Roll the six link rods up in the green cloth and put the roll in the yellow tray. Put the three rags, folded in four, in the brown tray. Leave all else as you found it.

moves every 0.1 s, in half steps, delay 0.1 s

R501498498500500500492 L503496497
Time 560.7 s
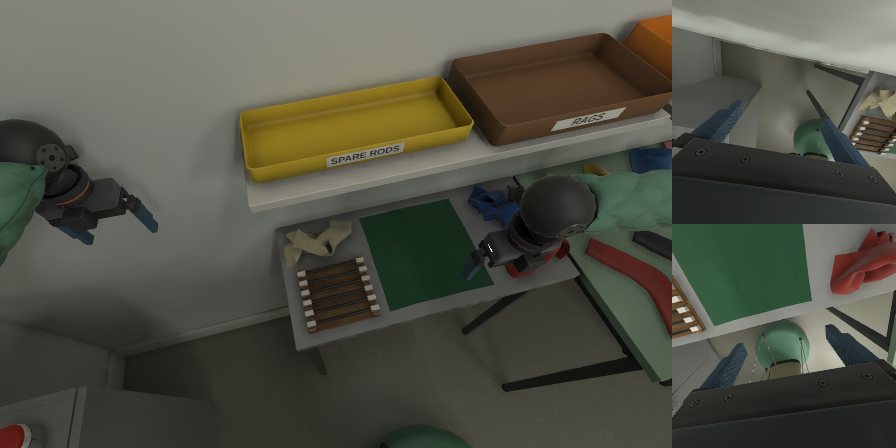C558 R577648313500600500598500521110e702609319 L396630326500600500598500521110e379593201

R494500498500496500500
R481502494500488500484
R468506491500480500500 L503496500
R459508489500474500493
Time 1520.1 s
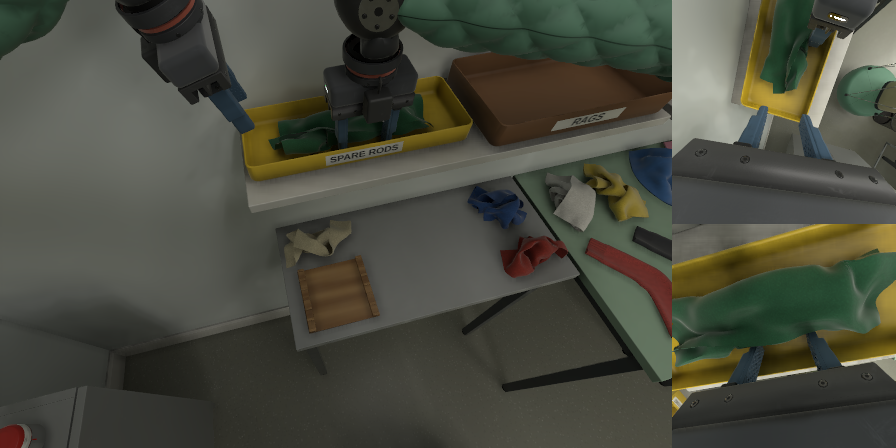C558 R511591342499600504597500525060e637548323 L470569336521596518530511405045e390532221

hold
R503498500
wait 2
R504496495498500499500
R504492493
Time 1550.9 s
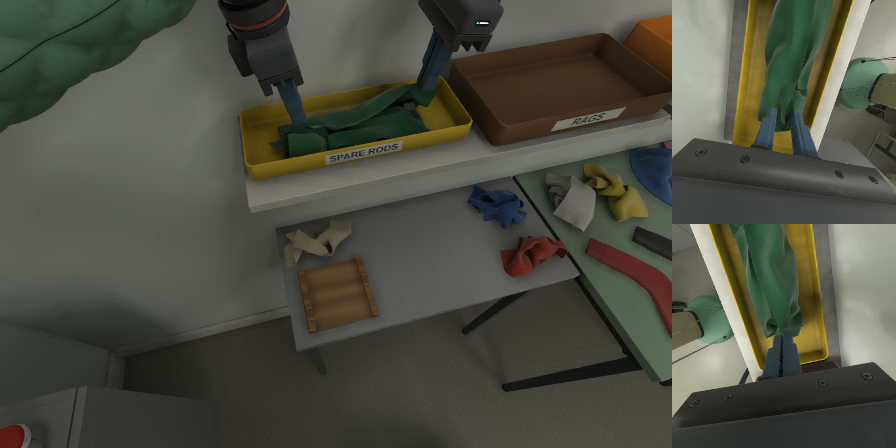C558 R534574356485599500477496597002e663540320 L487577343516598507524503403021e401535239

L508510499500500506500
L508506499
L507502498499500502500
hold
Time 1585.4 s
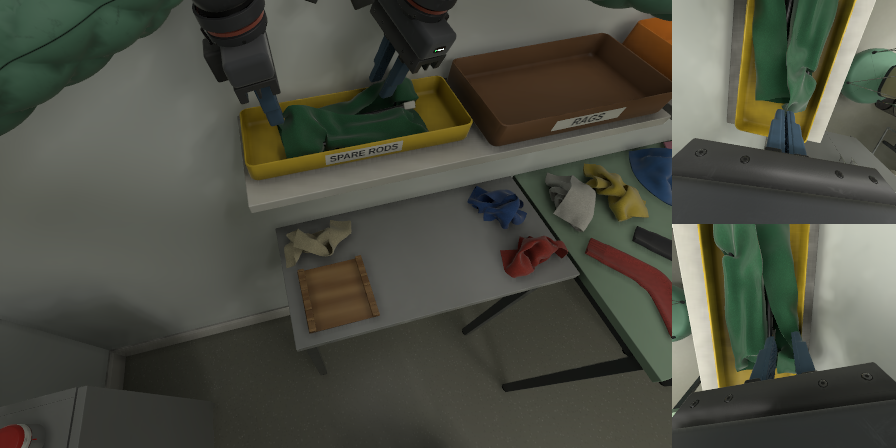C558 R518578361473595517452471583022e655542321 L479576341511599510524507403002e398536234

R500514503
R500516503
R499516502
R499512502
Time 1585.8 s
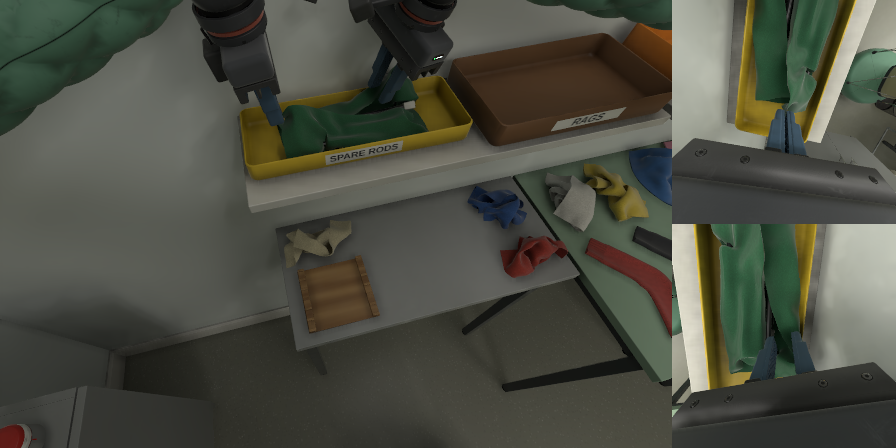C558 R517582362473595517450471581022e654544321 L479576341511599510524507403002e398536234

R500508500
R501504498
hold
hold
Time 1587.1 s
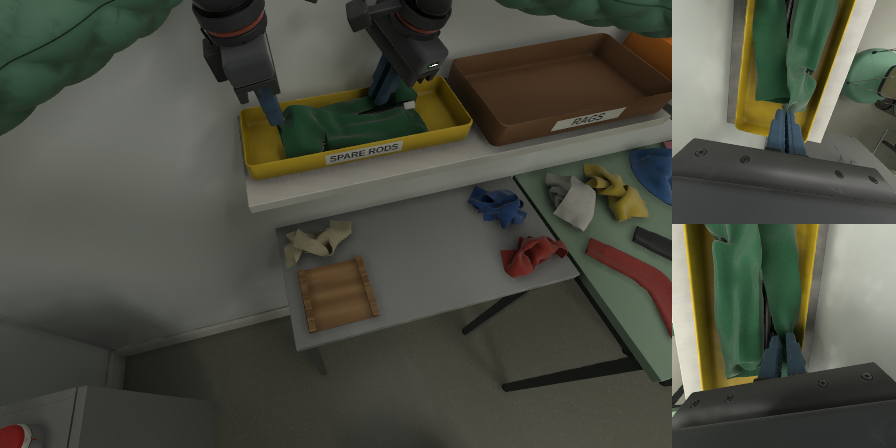C558 R517584362473595517450471581008e654545321 L479576341511599510524507403002e398536234

hold
hold
R503498497
hold
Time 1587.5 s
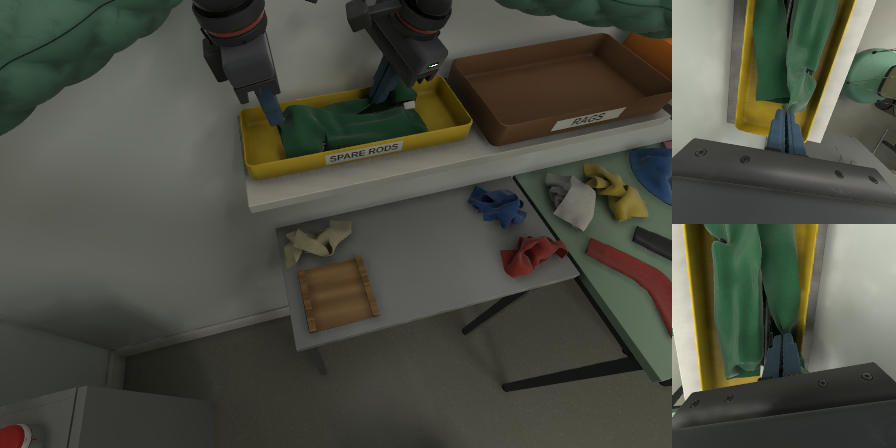C558 R517584362473595518450471581002e654545321 L479576341511599510524507403002e398536234

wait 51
R503490500502504501500 L504496495
R502484501505510504500 L505496491498500499500
R502480504507514504500 L505496488
R500478506509516505500 L506496487498500499500
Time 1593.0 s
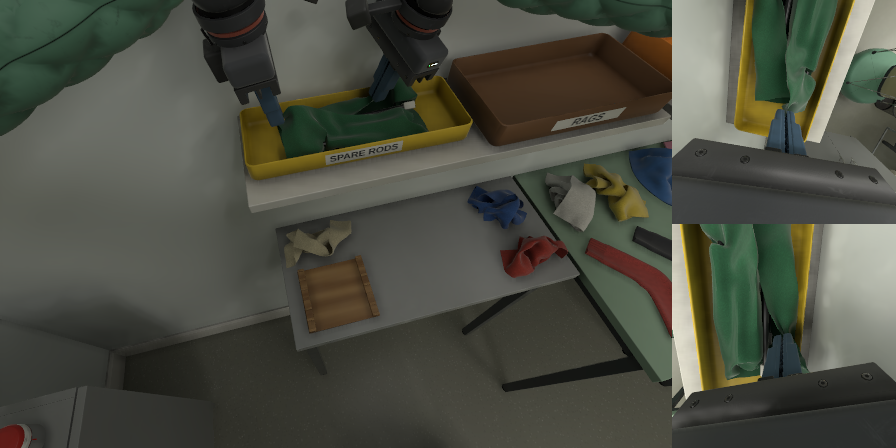C558 R517583363472594520453469582002e654545321 L479576340511599510524507403002e397536234

R499476507509516505500 L507496485498500496500
R499476507510518506500 L507496485
R499478507510518506500 L506496487
R500482506509516505500e490494502 L508496488498502499500
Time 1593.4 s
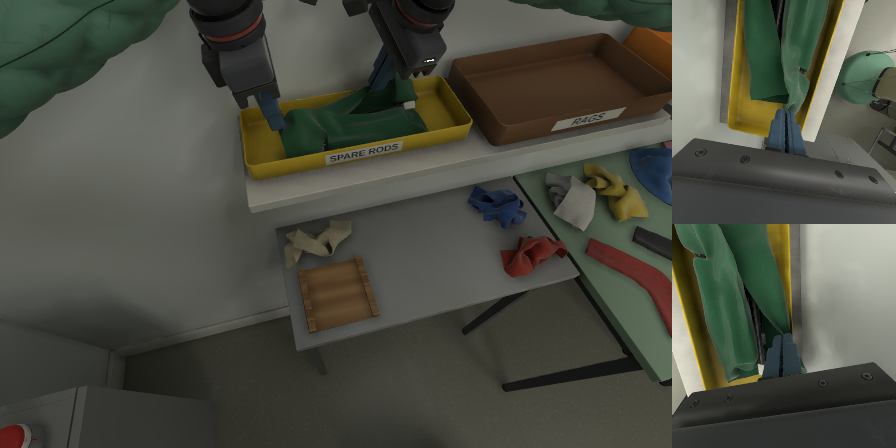C558 R516578365472591530466461585002e655543321 L480575337513599509524505403002e396536232

R501484508510514504500 L506496490497502497500
R501486508510512504500 L505496491
R499490507510512504500
R499488507510512504500
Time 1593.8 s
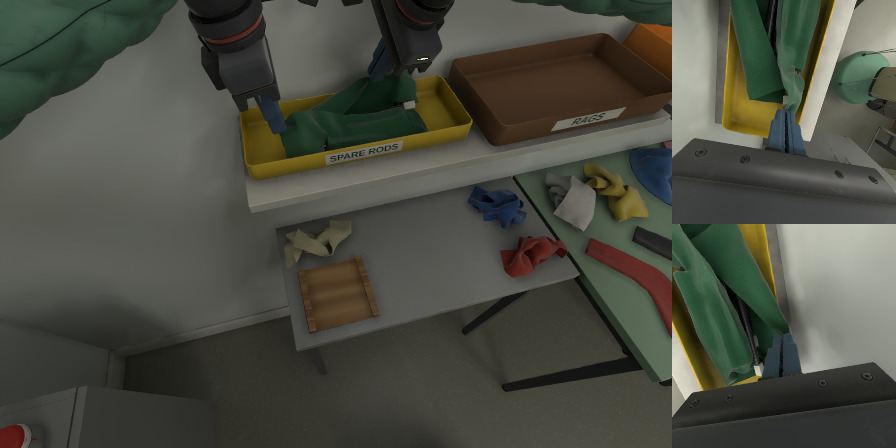C558 R516576367473588539475455586002e654541322 L481575336515599507523504403002e396536232

R499488507510512504500
R501490508510512504500
R501490508510510504500
R499490507509508502500
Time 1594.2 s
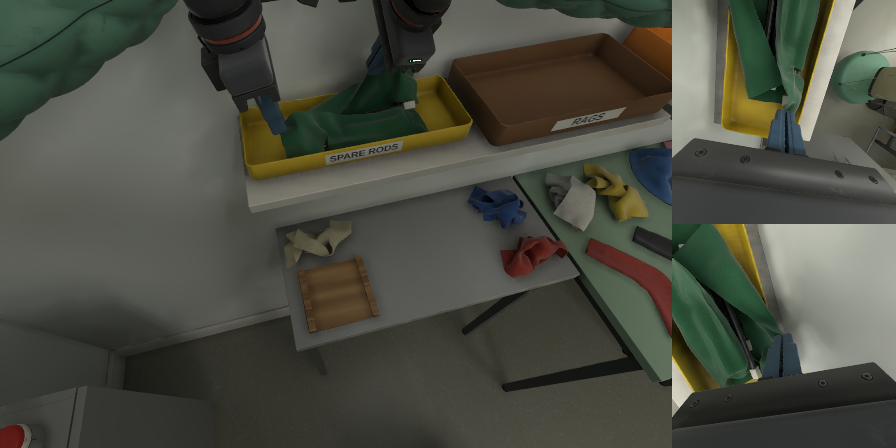C558 R515574369475584547484448584002e653541322 L481575336515599507523504403002e396536232

R500492506506508502500
R500494503504506501500
hold
hold
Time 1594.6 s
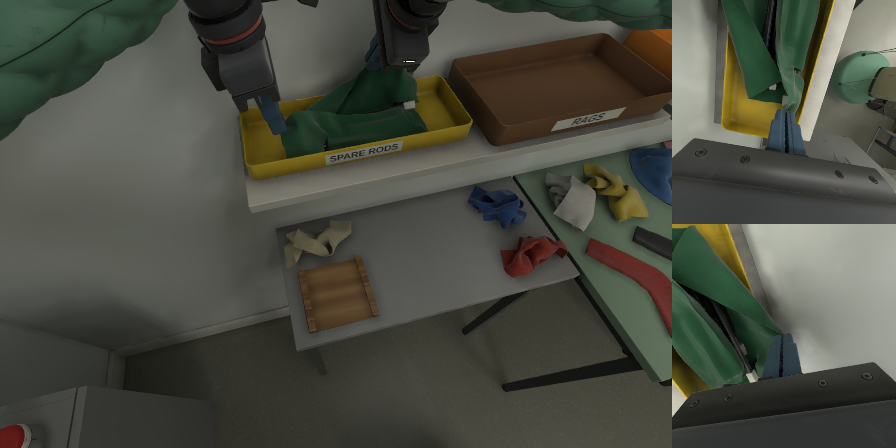C558 R514573370476582552488444582002e652541322 L481575336515599507523504403002e396536232

hold
R504496498
hold
R504496498
hold
R504496498
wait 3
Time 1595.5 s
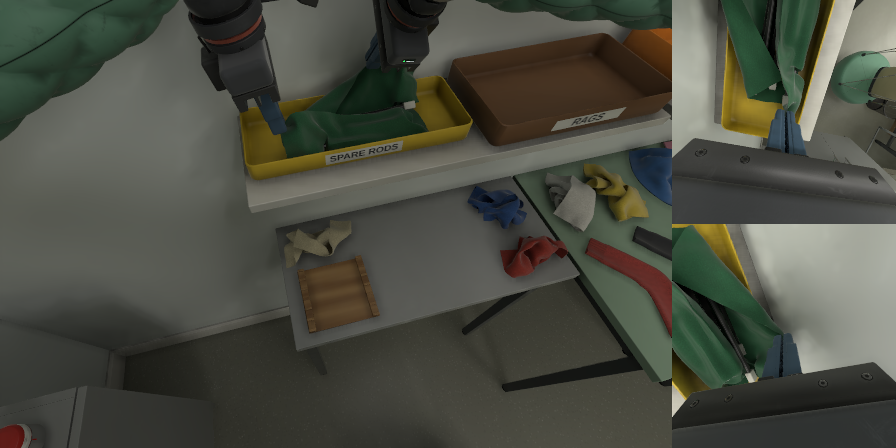C558 R515573371476582552488444582002e652541322 L481575336515599507523504403002e396536232

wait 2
L505498491
L506500487
L504500483
L506500481
L506500484
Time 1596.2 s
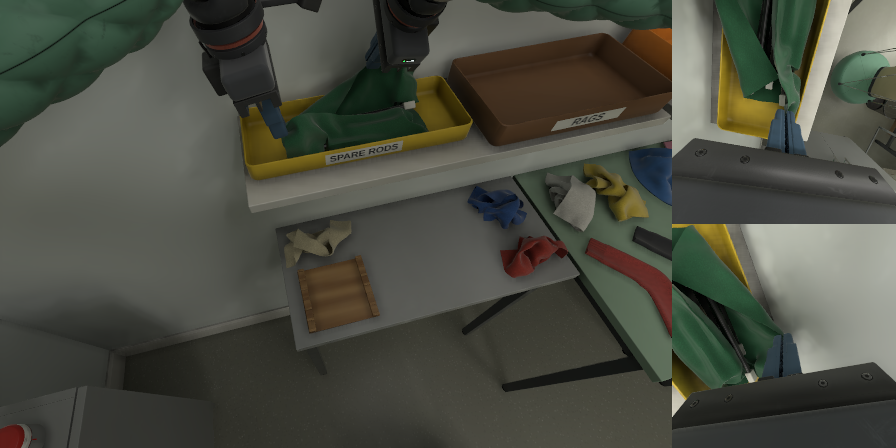C558 R515573371476582552488444582002e652541322 L481576333515599507523504403002e395537230

L506500487500500500510
L504498493500500500506
hold
hold
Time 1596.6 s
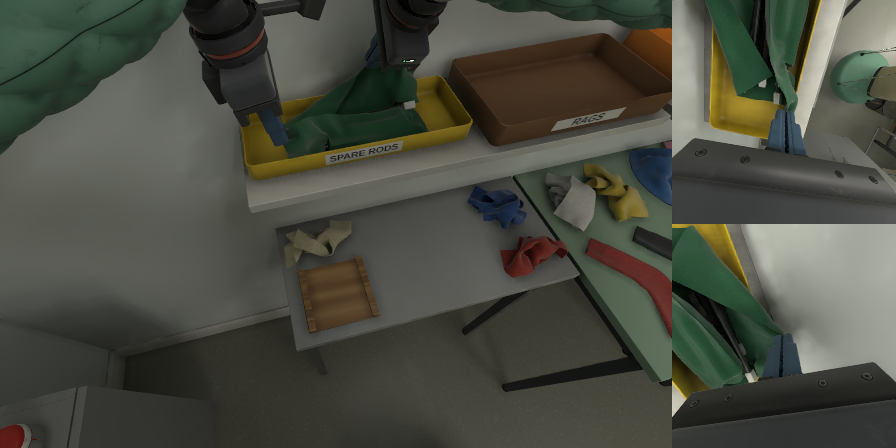C558 R515573371476582552488444582002e652541322 L481576331515599507523504403012e395537229

hold
hold
L504496498500500500495
hold
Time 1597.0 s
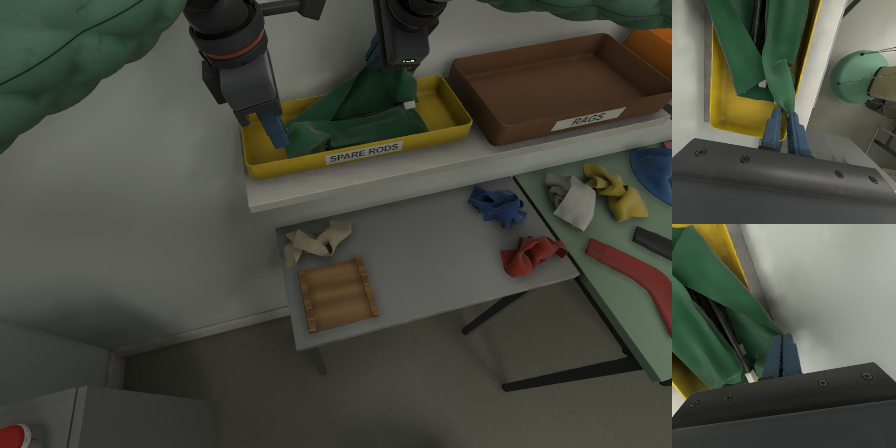C558 R515573371476582552488444582002e652541322 L481576331515599507523504403003e395537229

L503496497500500500509
hold
hold
hold
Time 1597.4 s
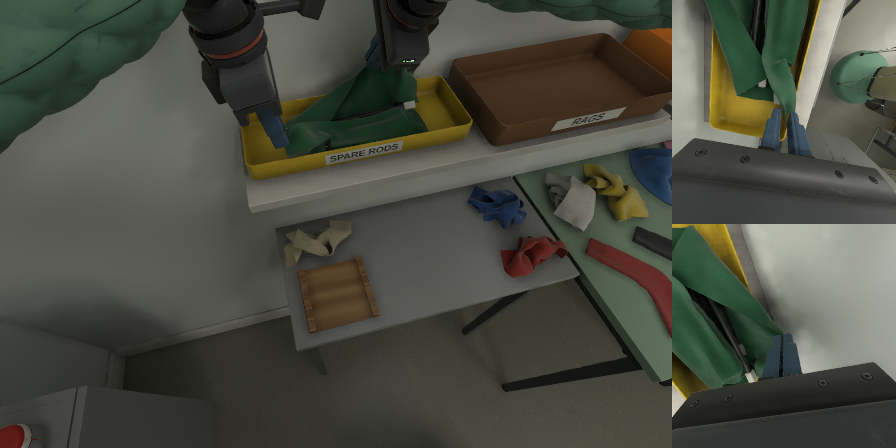C558 R515573371476582552488444582002e652541322 L481576331515599507523504403012e395537229

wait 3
L501490498500500500503
L501482498500500500505
L498472499
L498466499e503490508
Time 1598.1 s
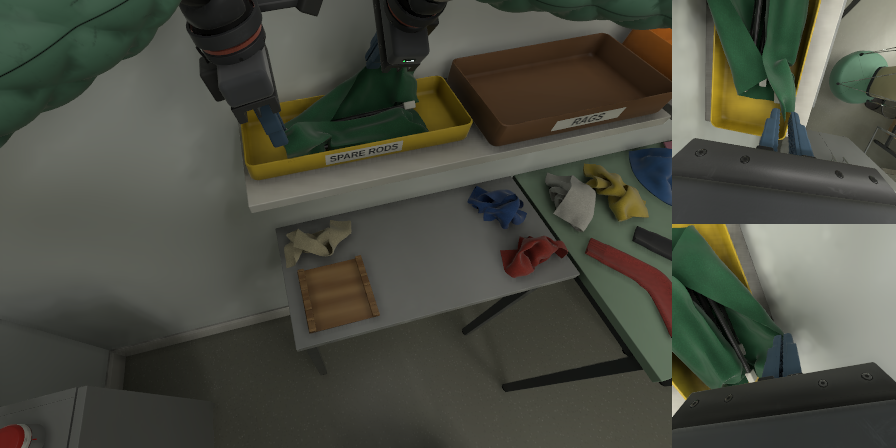C558 R515573371476582552488444582002e652541322 L481575331515599507523503403017e395537229

L498468499e503490508
L500476500500500500505e507494514
Re492508501 L500486503
L501494508502500501500
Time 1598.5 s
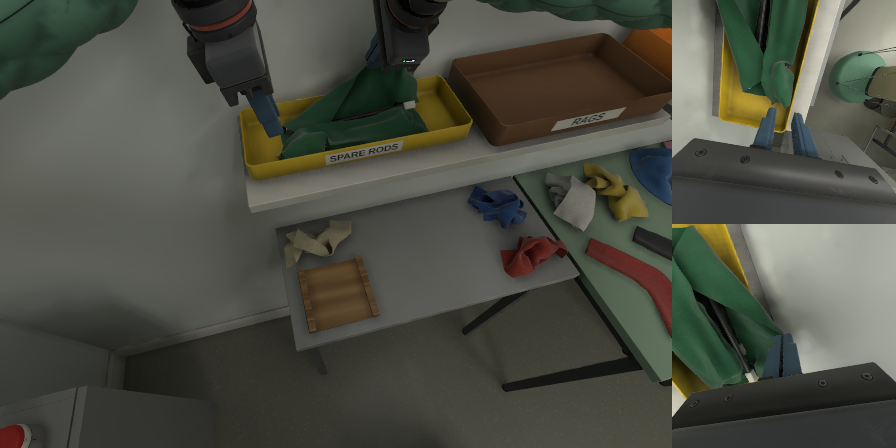C558 R515573370476582552488444582002e652541322 L480570332515599507523504403022e394534229

L503498515503500500500
R504502495 L503506518503500500505
L502502523
L500502524503498500500
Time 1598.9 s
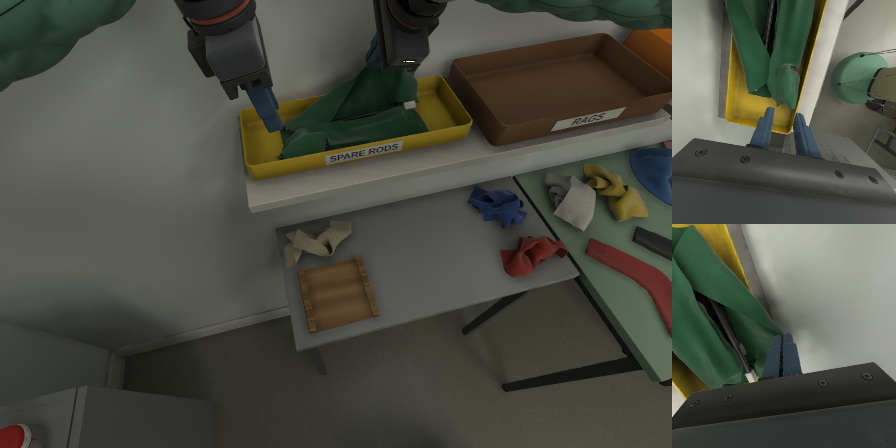C558 R515573370476582552488444582002e652541322 L480570335515598509523505403027e396533231

L500504524
L502502523503500500504
L503502518503500500500
L502500513503500500500
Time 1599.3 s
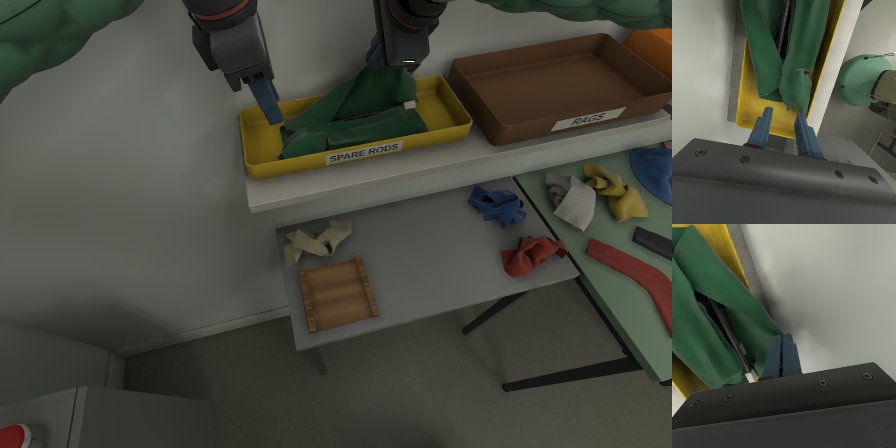C558 R515573371476582552488444582002e652541322 L479571341515598510524506403031e397534234

hold
L502496501
hold
hold
R503500500502502501500
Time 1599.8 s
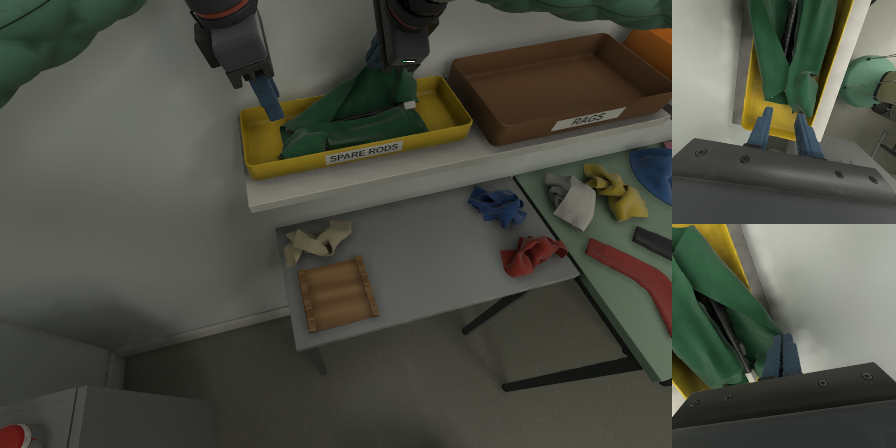C558 R515573370476582552488444582002e652541322 L479571342516598511524507403031e397534234

R502504501503502503500
R502508501504500501500
R503508503504500501500
R503506503
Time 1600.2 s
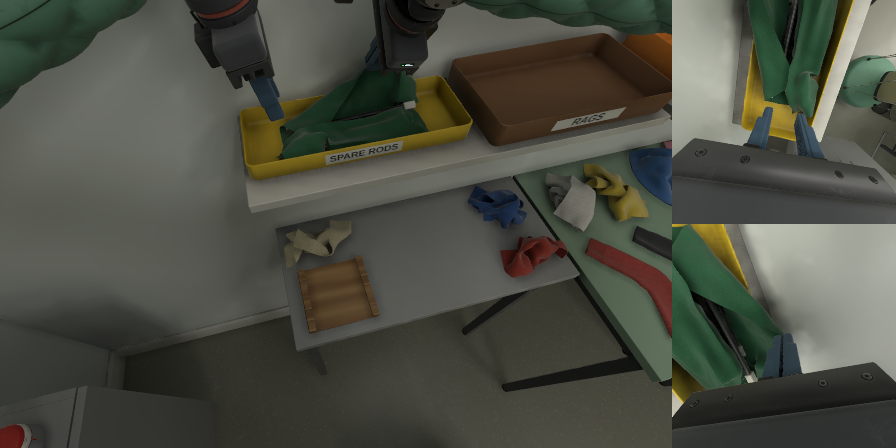C558 R515575371476581554489443581002e653542322 L479572342516598511524507403031e397534234

R502504501502500501506
R501500498503500500500
hold
hold
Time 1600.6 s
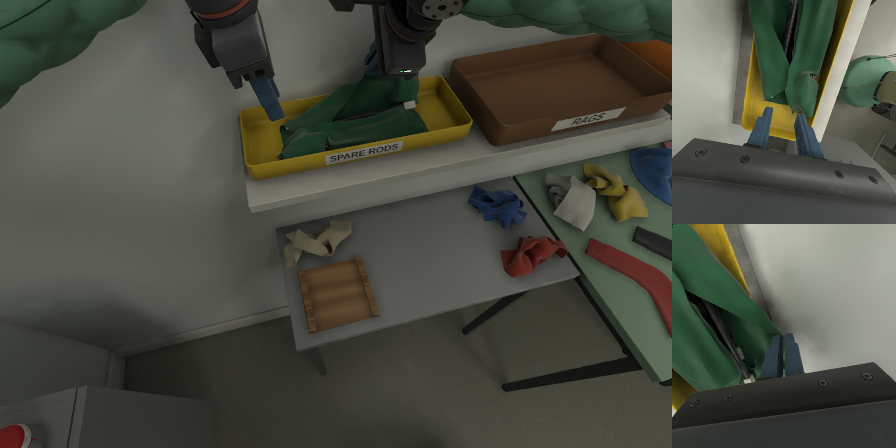C558 R514576372476580555489441580005e653542322 L479572342516598511524507403031e397534234

R501496498500500500507
hold
R504496498
hold
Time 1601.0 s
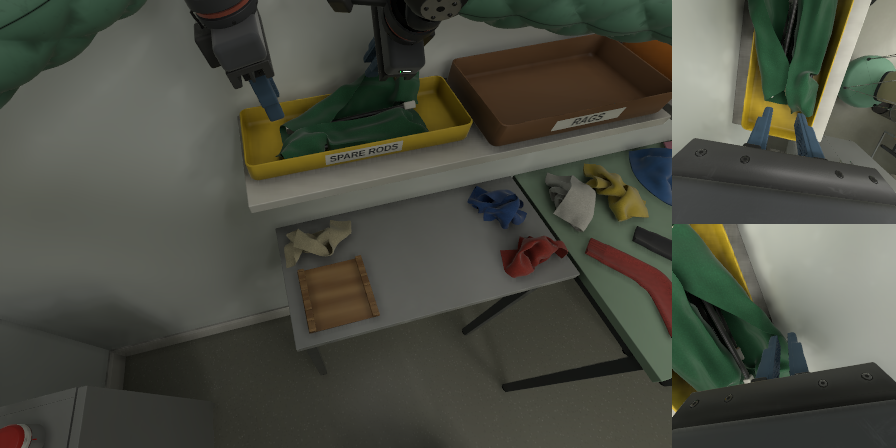C558 R514576372476580555489441580012e652542322 L479571342516598511524507403031e397534234

hold
R504492495499500502500
R504486495497500503504
R507476492496500502500
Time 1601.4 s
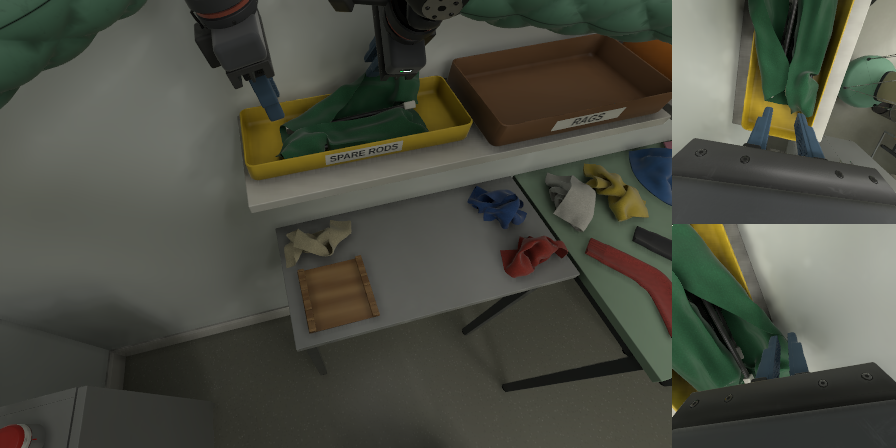C558 R515575372476580555489442581012e653542322 L479572342516598511524507403031e397534234

R509470489494498500504
R510468488492498501500
R513468488492498501500
R513474488489498501500
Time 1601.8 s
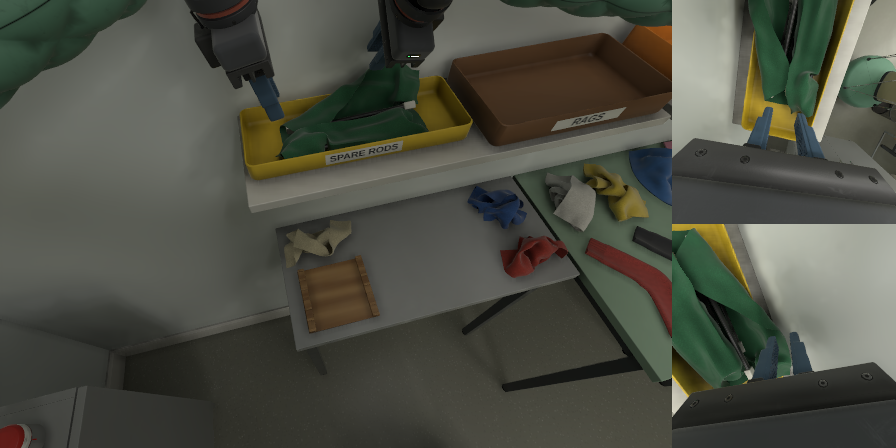C558 R516570370475583550489446583018e654540322 L479571342516598511524507403031e397534234

R515482486489498501503
R517490486489500501500
R519496484487498500500 L504496498
R521504481484496500500e503502500 L508498499502496501500
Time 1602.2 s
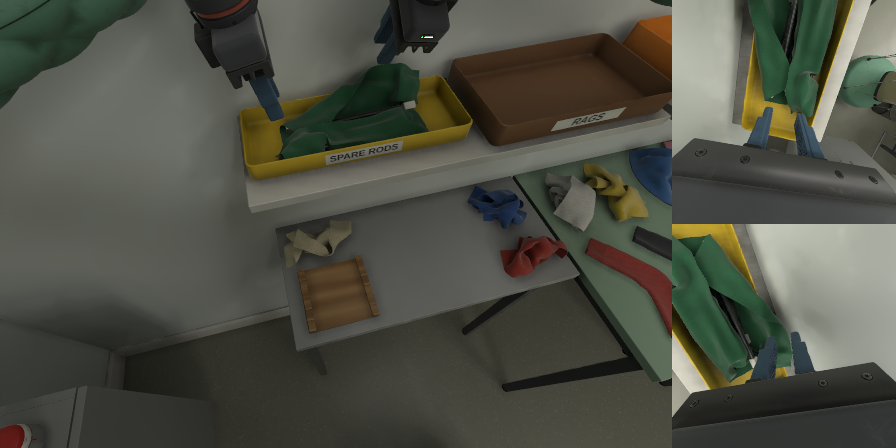C558 R519567367474586544488452587021e657539321 L479572342516598511524507403031e397534234

R525506477480496499500e510506498 L511498502503494500500
R529506475480496499500 L516498506503490500500
R532508475477496499500 L522496508504484501497
R532510475476496497500 L529502512506480502500
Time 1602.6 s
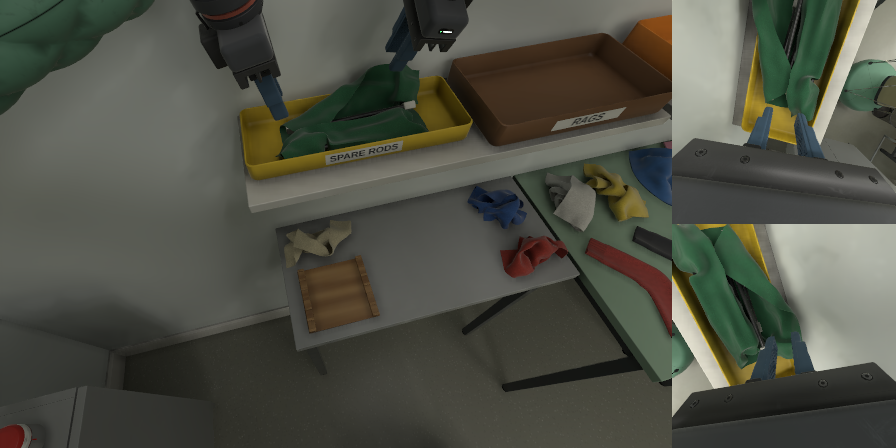C558 R524569363474592531485465592021e661540320 L481572344515598513529509405031e398535236

R532510475476494497500 L532502515507476501500
R532510472477494499500 L535502517507474501500
R532510475479496497503 L535500517509472502500
R530506478480496499500 L535500517509472502500
